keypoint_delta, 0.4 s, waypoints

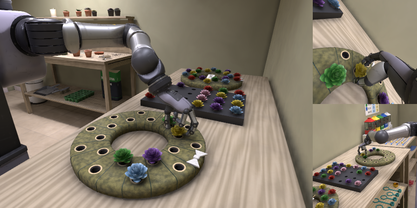R 64 261 448, 0 100 0, 89 0 -45, 47, tips 12 8 105, 20 68 106, 5 68 106, -8 36 48. Base. Camera 1177, 0 39 92, 100 -1 0

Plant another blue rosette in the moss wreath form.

R501455513487500502512500498t501496500i500507500m500508500r500498506 B500500500
